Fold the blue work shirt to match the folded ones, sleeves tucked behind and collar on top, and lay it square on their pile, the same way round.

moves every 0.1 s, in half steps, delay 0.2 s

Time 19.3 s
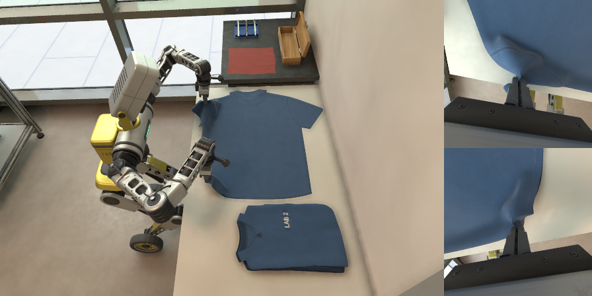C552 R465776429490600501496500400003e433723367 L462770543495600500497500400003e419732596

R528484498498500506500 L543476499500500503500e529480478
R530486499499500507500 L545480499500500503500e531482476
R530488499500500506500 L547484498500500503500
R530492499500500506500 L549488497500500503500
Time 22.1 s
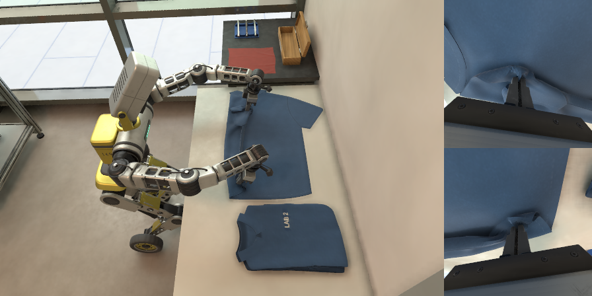C552 R499786428462592502496500400003e454734398 L515786541478598501496500400003e457734555

R500500500
hold
hold
L497502500
R497500500 L492502501
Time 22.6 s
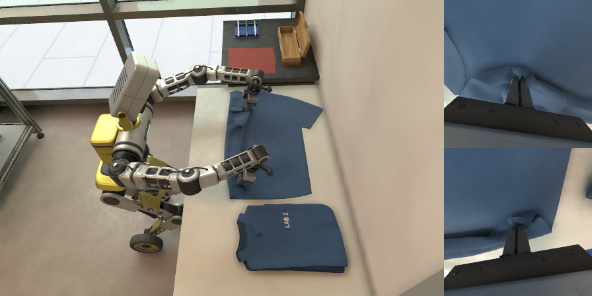C552 R499787428461592501497500400003e455735399 L515787541478598500496499400003e457735555

R494500500 L486502501
R494500500 L484502500
R494502500 L487502500
R496500499500500500510 L492500501500500500510
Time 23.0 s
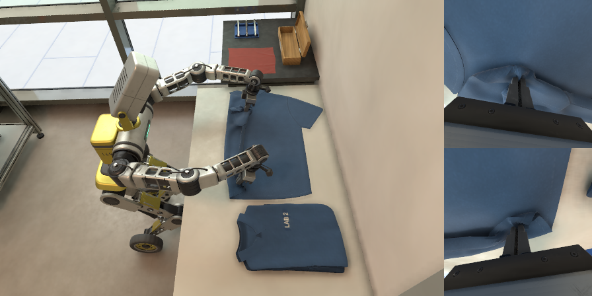C552 R498787428461592501497500400003e454734398 L513787541478598500496500400003e455734558

R498500496500500500506 L495500503500500500506
R500500494500500500504 L498502506499500502511
R501500493 L501502508
R501500493500500500508 L501502508500500500516
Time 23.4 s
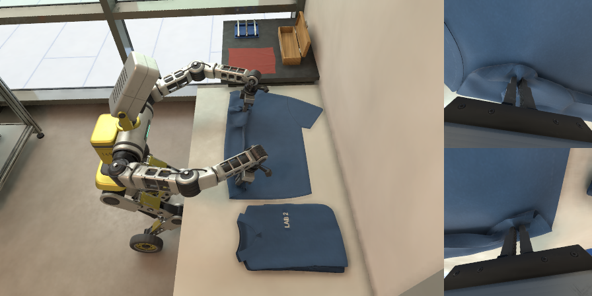C552 R498787428461592501497500400008e454734397 L511787541478598500496500400009e454734561

R499500492 L500500506
R498500493500500500508 L500500506500500500509
R501500493 L501500508
R501500493500500500509 L501502508500500500508
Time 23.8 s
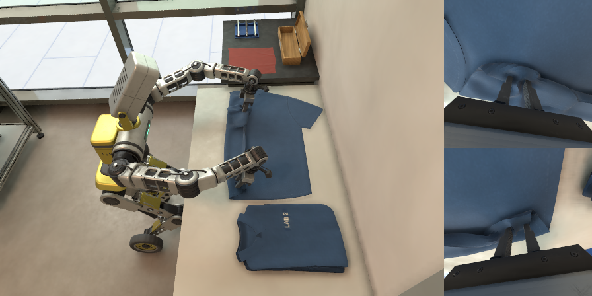C552 R498787426461592501497500400033e454734396 L511787543478598500496499400033e454734561

R500502494 L499502507
R500500494500500500508 L499500507500500500509
R499500492 L501500508
R501498493 L501498508
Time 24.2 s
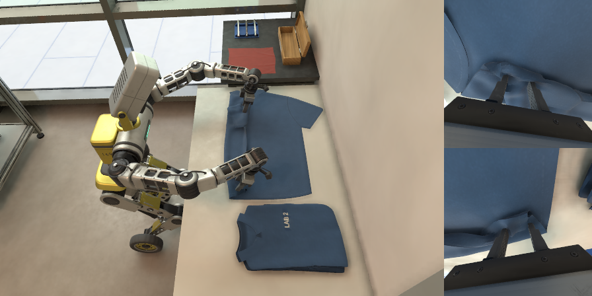C552 R498787425461592501497500400050e453734395 L511787544478598500496499400050e454734562

R501482496 L499484504
R503464500 L502466501
R504456501 L501456498
R507458501 L501456498
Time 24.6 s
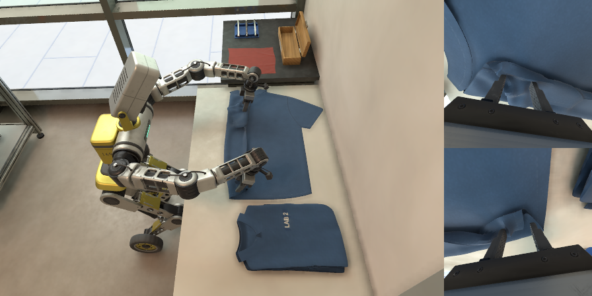C552 R498784423461592501497500400050e453734394 L511785546478598500496499400050e453734562

R513460500499500492500 L506460500500500494500
R518462500499500483500 L513460498500500487500
R527456499499500476500e488462492 L518454497501500483500
R533448502501500472500 L522448495500500479500
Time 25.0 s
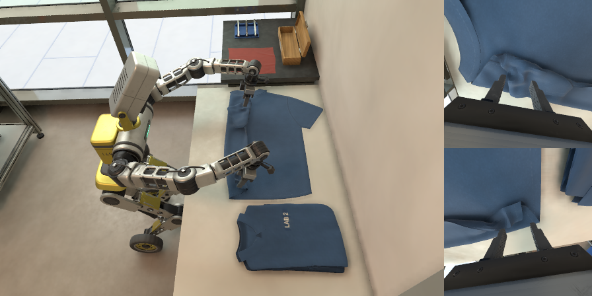C552 R500775424465594501497500400050e453729396 L512775545481598500497499400050e453730561

R536442501499500470500 L524442497499500476500
R537442500497500469500 L524440497499500476500
R536442501499500467500 L525440495500500479500
R533444502499500470500 L524444497500500479500
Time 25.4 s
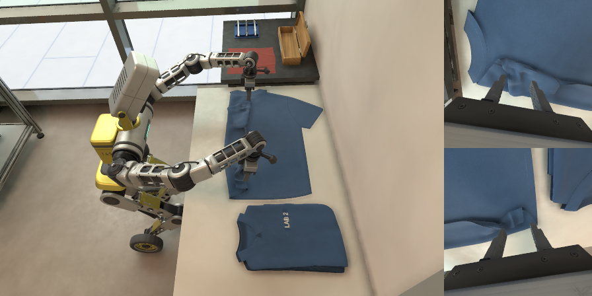C552 R507763424486599500497500400050e450721395 L517763545497600500496500400050e451724563

R531452500499500476500 L520452496500500482500
R526462501500500479500 L515462497500500484500
R513478500 L510478498
L503492500500500497500
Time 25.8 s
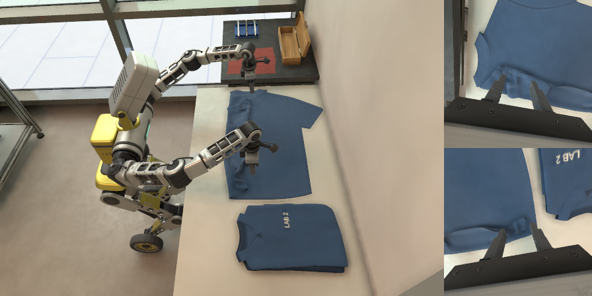C552 R514752424506600500497500400050e448715395 L522752544512599500497500400050e449719562

R502500501500500500500
hold
R497502500 L497502500
R487514502501500498500 L489514504501500496500
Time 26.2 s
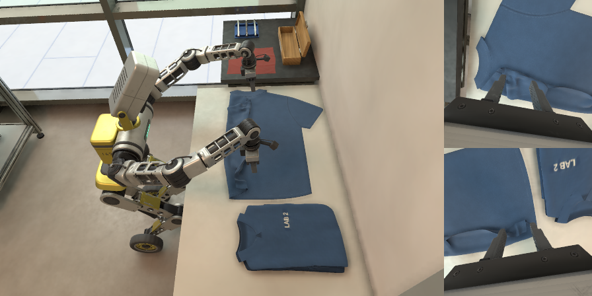C552 R515750424510600500497500400050e447714395 L523750544515599500496500400050e449718562

R476526506500500497500 L478526505501500490503
R466536513500500494500 L466536506499500486500
R459542515501500496497 L459542508497500485500e450516571
R454548514501500496500 L457546508499500483500
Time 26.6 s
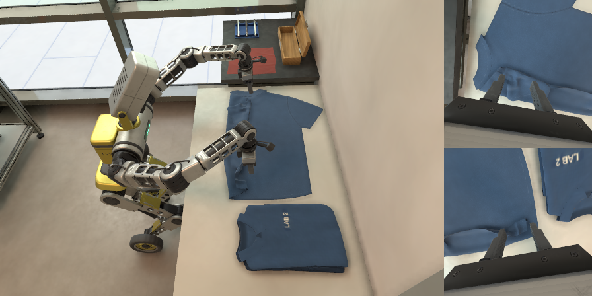C552 R513753425511599500496500400050e446714390 L520753544518598500496501400053e445719569

R454552514501500496500 L455550506499500483504
R451552514501500496500 L452552507499500483500
R451552514500500494500 L451552508499500483500
R453550515e485504477 L455546506499500483500
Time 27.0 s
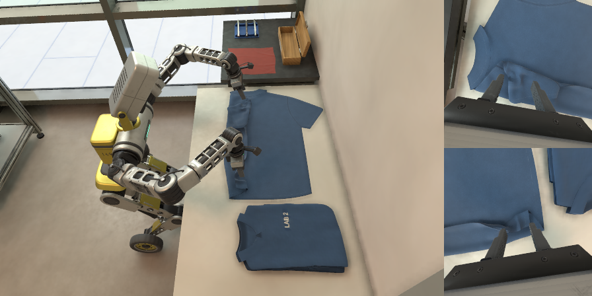C552 R502765428516599500496500400047e441717380 L510765546533595499497500400057e434724584

R459546515500500497500e489504482 L458544506500500484503
R464538511501500496497 L464538506500500487500
R471532509 L472532505499500489500
R483526504 L485526503
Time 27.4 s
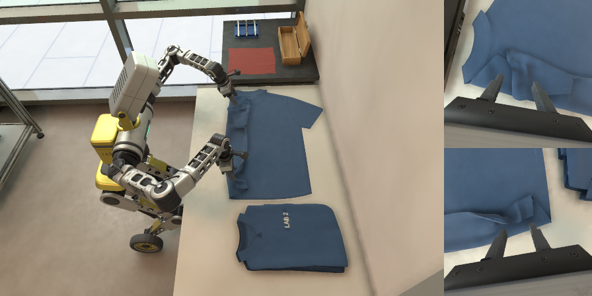C552 R493774431519598499496500400047e438719375 L501774547544590499497500400060e422731594

R496524502500500500500 L494524500
R503528500 L498526499
R503530500 L500528500
R502526501 L500524500
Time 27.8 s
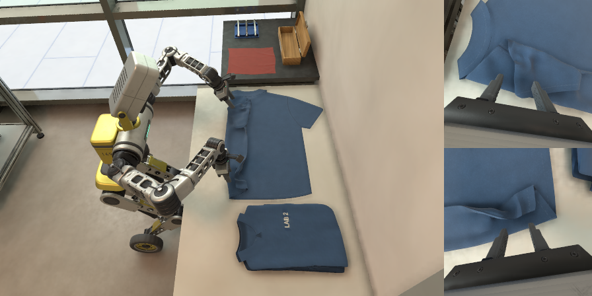C552 R489781432520598500496500400044e438721373 L497781548548588499497500400060e417735597

R503522500 L500520500500502500491
R510512498499500502500 L500512500
R518504497500500503500 L500504497500500500485
R522502495500500506500
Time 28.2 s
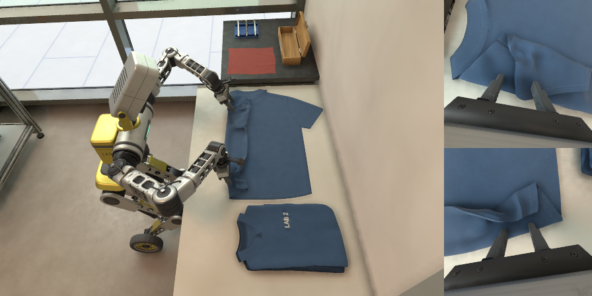C552 R490787432520598500496500400044e439724373 L497786548548588498496500400051e417737597

R525502495500500506500 L501500496500500500490
R527500496499500504500
R528500495499500504500 L500500497500500500490
R529502496500500506500 L500500497500500500490
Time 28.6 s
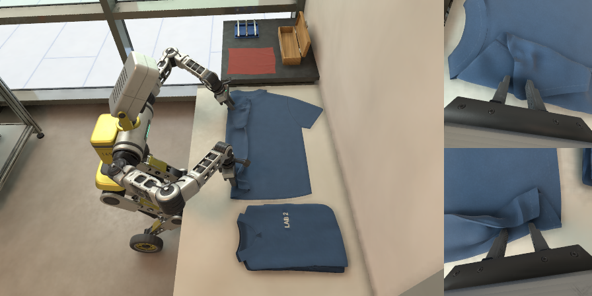C552 R495787431516599500496500400044e441725375 L497786547548588498496500400033e418737597

R532502496500500506500 L501500496500500500492
R531500495500500506500 L501500496
R531500495500500506500 L500500497500500500492
R532500496 L500500497500500500492
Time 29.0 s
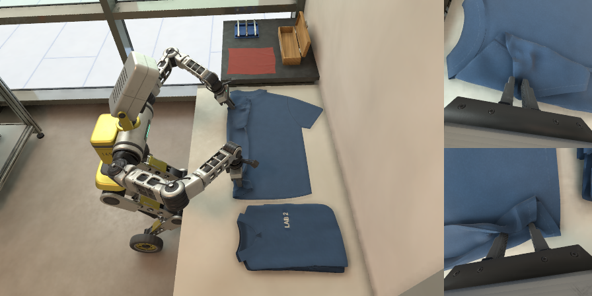C552 R502787430512599500496500400044e444726379 L497786547548588498497500400016e418736597

R532500496499500504500 L500500497500500500495
R531502495500500506500 L500500497
R531502495500500506500 L500500497
R528500495500500506500 L500500497
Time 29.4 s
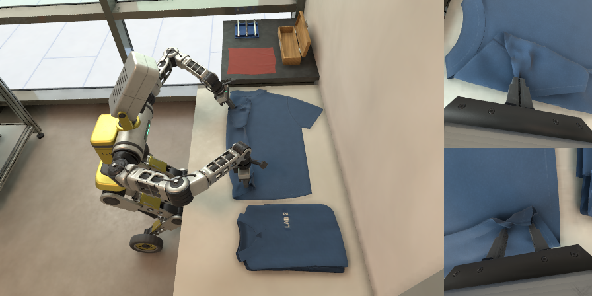C552 R509787429508600500496500400044e447728384 L497786546548588499497500400002e418736597

R527500496499500504500
R528502495499500504500
R527500496500500503500
R524500497500500503500
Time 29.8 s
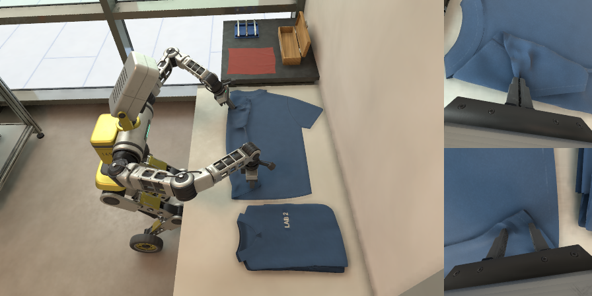C552 R515788428503600500496500400044e451730390 L497786546548588499497500400002e419736596

R521498497500500503500
R520482496500500500500
R518464494500500494500
R519450493499500489500 L500500500
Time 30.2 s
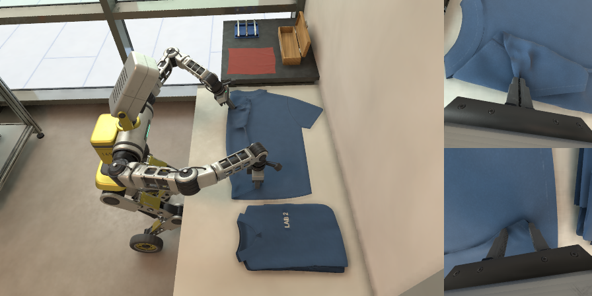C552 R520787427501600500496500400044e454732397 L497786546548588499497500400002e419736596

R521442491499500489500
R523436491500500487500
R525434492500500487500
R526434491499500489500
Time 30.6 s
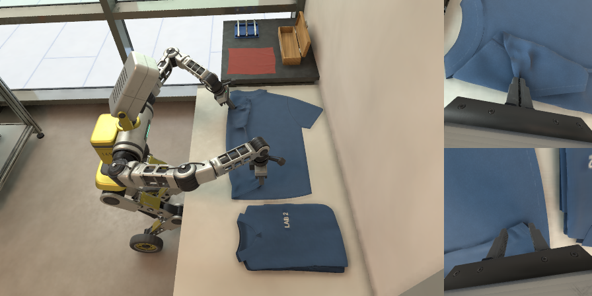C552 R524776426508600500496500400044e453728399 L497786546548588499497500400002e419736596

R523440491499500489500
R519448493499500489500
R515458495499500492500
R508476496500500494500
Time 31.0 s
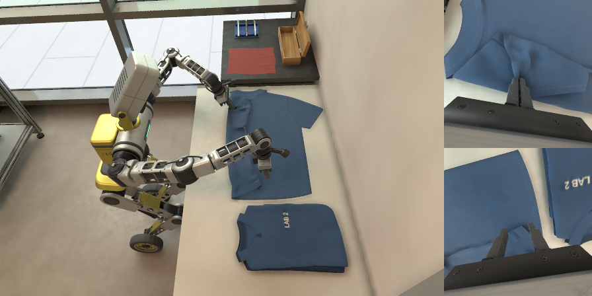C552 R530762424517599500497501400044e453722403 L497786546548588499497500400002e419736596

hold
R501500498
hold
hold
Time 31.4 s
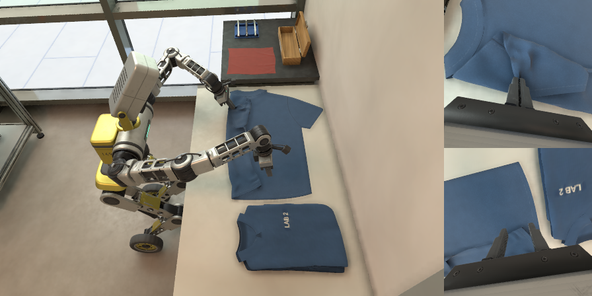C552 R531757423520598500497500400044e452720404 L497786546548588499497500400002e419736596

L503492500500500506500
L506482500499500510500
L508476499500500513500
L510476498501500514500
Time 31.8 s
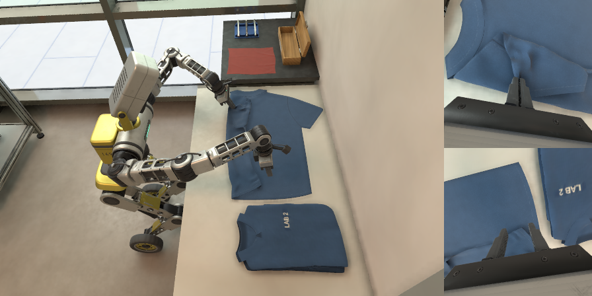C552 R531757423520598500497500400044e452720404 L498785546546589499497500400002e419736596

L514474499503500515500
L517472499501500517500
L520470498500500518500e535472472
L525472498500500518500
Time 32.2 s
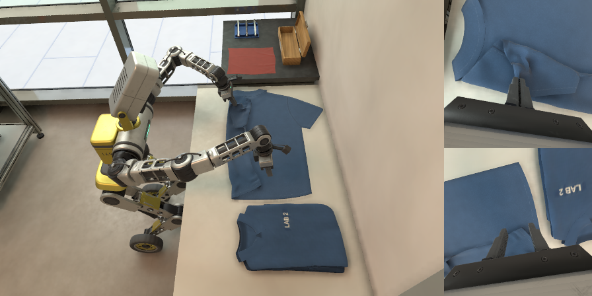C552 R531757423520598500497500400044e452720404 L500780545537593499497500400002e425732593

L528474498502500520500
L531476497500500521500
L534478497500500521500
L537482497502500523500
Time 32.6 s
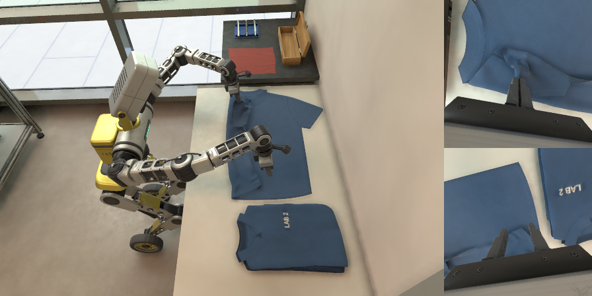C552 R531757423520598500497500400044e452720404 L506773545521598499496500400002e433727586

L539488497502500523500
L541494495502500520500
L542500497501500508500
L547504498501498496500
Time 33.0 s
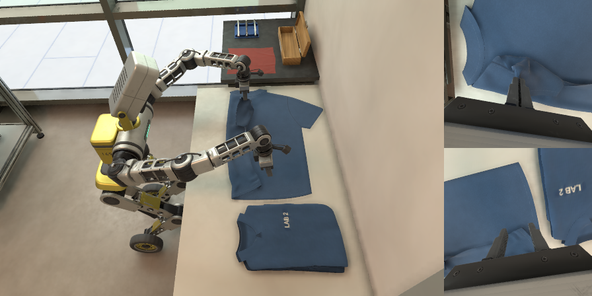C552 R531757423520598500497500400044e452720404 L514769544503600500496500400002e444724573

L548510499501498490500
L548514496499500489500
L545520496499500489500
L541524498501500490500
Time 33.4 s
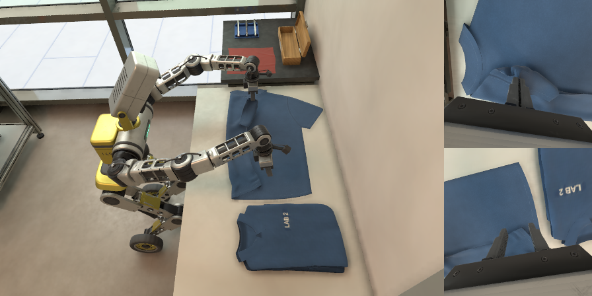C552 R531757423520598500497500400044e452720404 L524771543505600500497500400002e452726562

L535528499501500490500
L534528497501500490500
L528530498499500492500
L525530498501500493500
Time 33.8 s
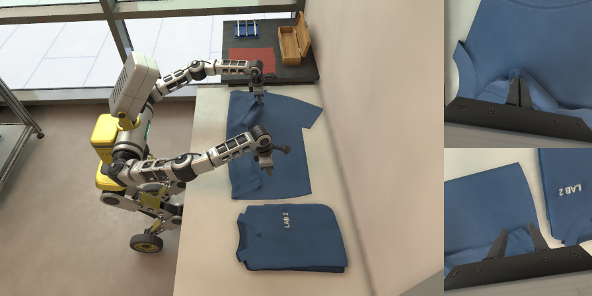C552 R531757423520598500497500400044e452720404 L532776542512599500497500400002e455729556

L520528498501500493500
L517526499500500494500
L513524500500500494500
L511520499500500494500
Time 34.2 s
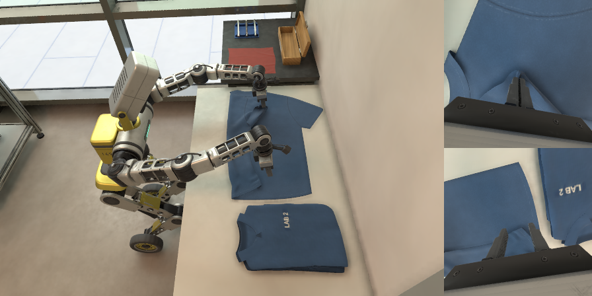C552 R531757423520598500497500400044e452720404 L537782542517599500497500400002e457733553

L506512500
hold
hold
hold
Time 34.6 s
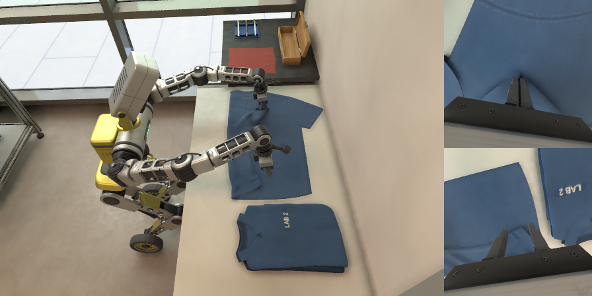C552 R531757423520598500497500400044e452720404 L539786542520598499497500400002e457735554

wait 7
L500500500500500500510
L502500501500500500507
hold
L500500500
L500500500500500500510
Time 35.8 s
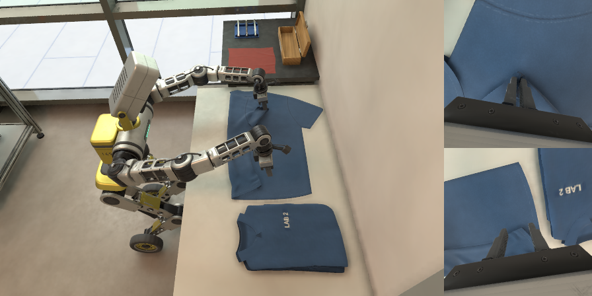C552 R531757423520598500497500400044e452720404 L540786542520598499497500400008e457735553

hold
L500498500
hold
hold
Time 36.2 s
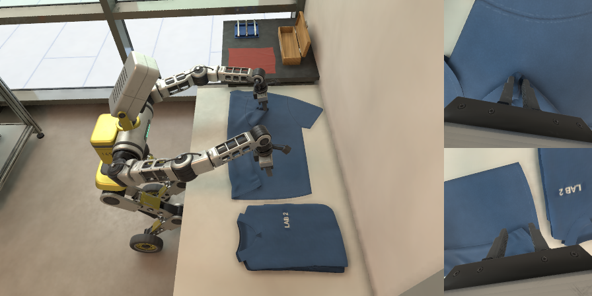C552 R531757423520598500497500400044e452720404 L540786542520598499497500400018e457735553

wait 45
L500500500500500500508
hold
hold
hold
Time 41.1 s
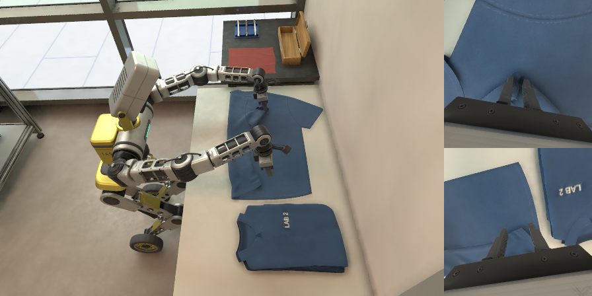C552 R531757423520598500497500400044e452720404 L540786542520598499497500400026e457735553

L500500500500500500509
hold
L500494500
L501482498500500497500
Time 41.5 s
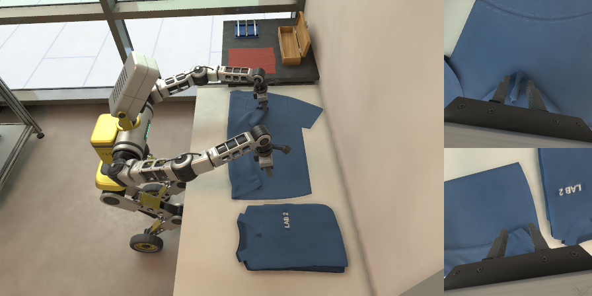C552 R531757423520598500497500400044e452720404 L540786542520598499497500400035e457735553

L503468497499500492503
L503454500500500487500
L504446498499500486500
L505440497499500486500
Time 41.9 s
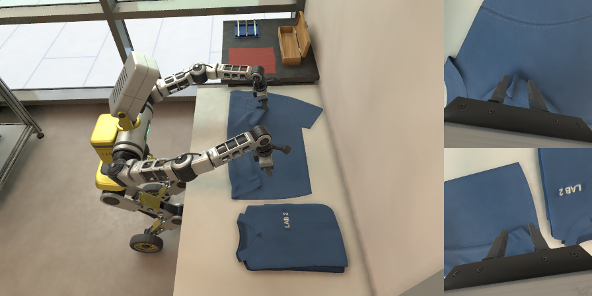C552 R531757423520598500497500400044e452720404 L540781542524597499497500400038e456733555

L507436498500500484505
L507434498499500483500
L505436497499502483500
L504442498499500486500
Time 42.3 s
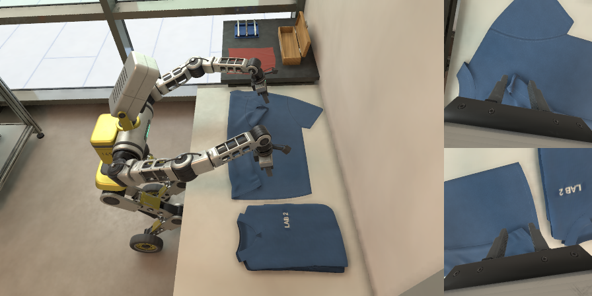C552 R531757423520598500497500400044e452720404 L541767541535594499497500400043e453727560

L504448498500500487503
L504456498499500489500e489476504
L503466500499500492500e490480502
L501482498
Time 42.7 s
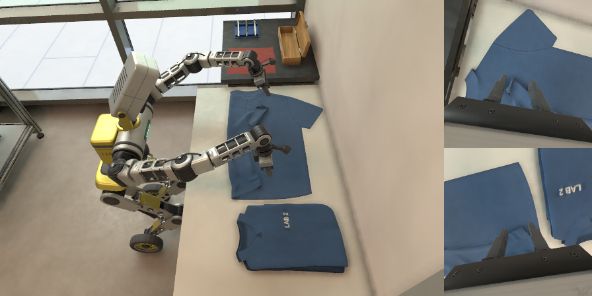C552 R531757423520598500497500400044e452720404 L542756541544590498496500400046e450722562

hold
hold
hold
B500500501
B501500509
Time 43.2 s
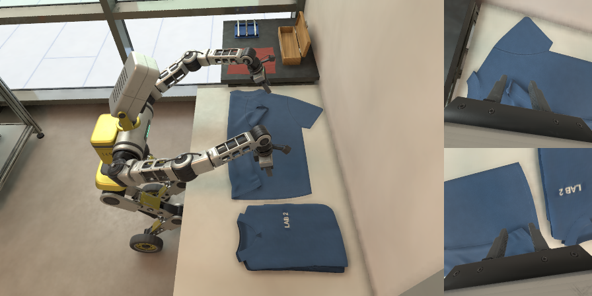C552 R531757423520598500497500400044e452720404 L542752540548588498496500400046e449720562

B502500522
R500500503 L499502504 B504500536
B506500548
R502500504 L499500504 B507501558
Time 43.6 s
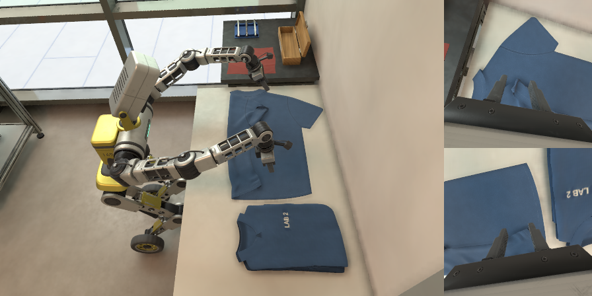C552 R534757430520598501501500400044e455720407 L540752548548588500501500400046e447720565

B508501565
B509500571
R500500500 B509500573
L500500500 B509501573
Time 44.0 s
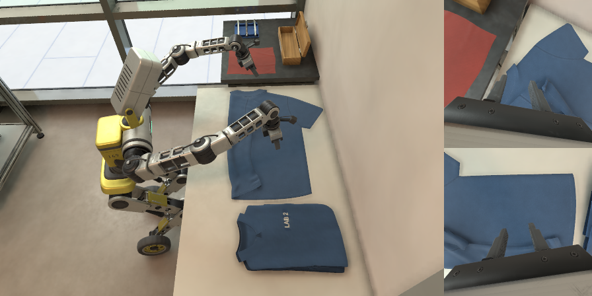C552 R543757462520598504520500402044e468720423 L526752578547588509519500402046e433720577

B508501570
B508500565
B507500556
L501500498 B506500546
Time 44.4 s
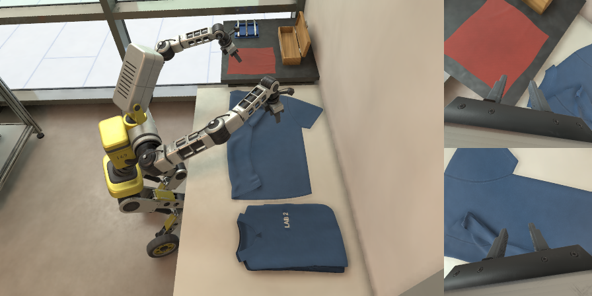C552 R545758500518598508541500409044e481720446 L504752610544588519540500409046e413720588

R500500497 L501500498 B504501534
L503500497 B502500521
B502500508
R503500497 L503500497 B511500500
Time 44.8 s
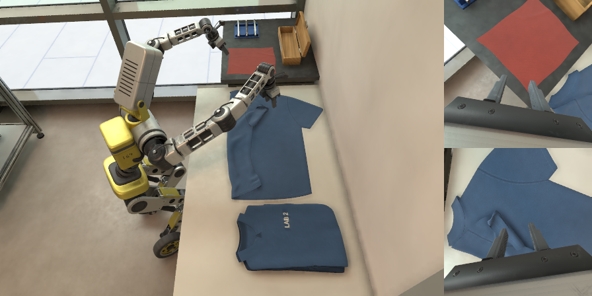C552 R543758521517598511552500415044e487720462 L487752626541588524552500414046e398720593

B526500499
B538500500
B541500500
B533500500
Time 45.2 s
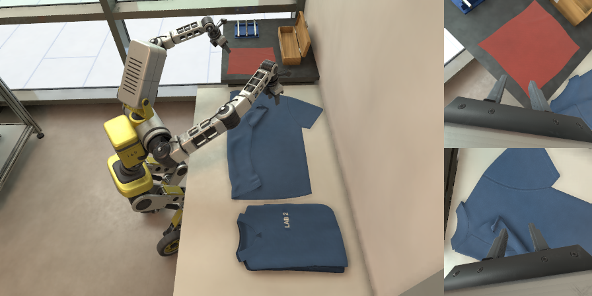C552 R547757524518598511552500415044e492720465 L491751628541588525552500415046e402720595

B517500500
B504500496
B500500485
B502500471
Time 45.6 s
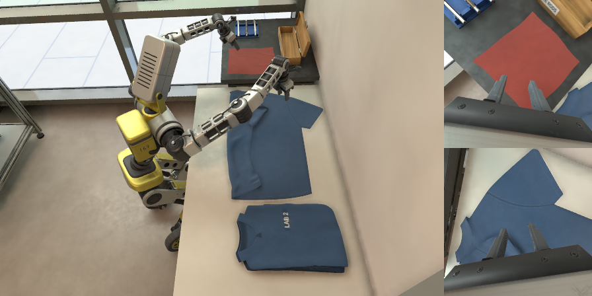C552 R559758532517598511552500415044e504720473 L504752636540588525552500415046e414720603

R503502497 L504500498 B505500457
L504500498 B507500446
L503500497 B508499438
R501500498 L501500498 B509499432
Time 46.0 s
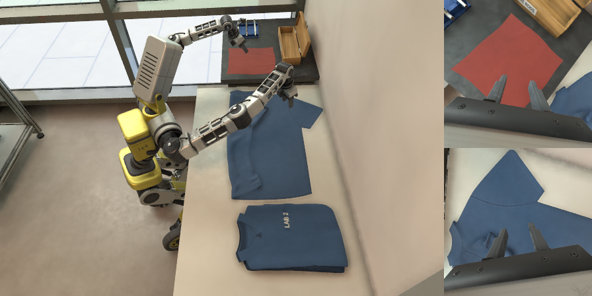C552 R564758515518598509543500410044e503720464 L520752625543588520543500410046e424720601

R500500497500502500500 L501500498 B510500428
B509500427
L500500500 B509499430
B508499435
